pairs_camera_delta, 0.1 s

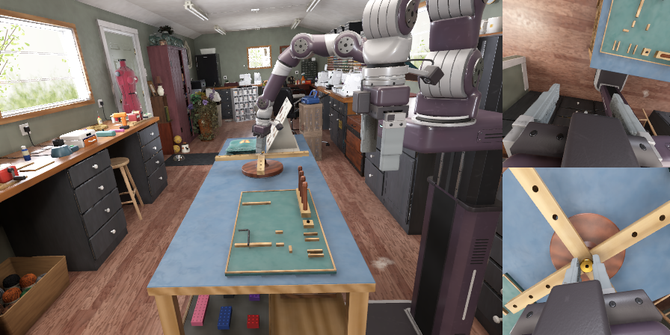R 43 -85 1333, -8 91 41, 43 -34 83, 25. L 232 -25 519, 8 94 34, 6 -34 94, 94. Base. Camera 484, -7 -94 -34

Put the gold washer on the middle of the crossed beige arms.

R: position x=+0 y=+2 z=+0 grip=-24 | L: position x=+0 y=+0 z=+0 | base forward=+0 left=+0 turn_left=+0.0
